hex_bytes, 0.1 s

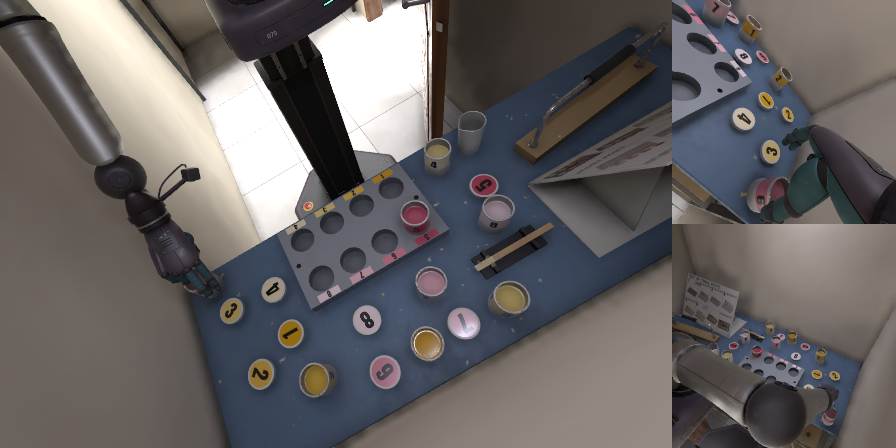R -440 587 204, -16 98 -10, 55 1 -84, 88, tips 15 -5 124, 23 99 125, 6 98 125, -10 40 66, -21 39 60. Base. Camera 697, -23 88 41, 97 25 0

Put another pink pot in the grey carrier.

78F7D981980B7ED829166800800800800800800800800800800800800800800800800800800
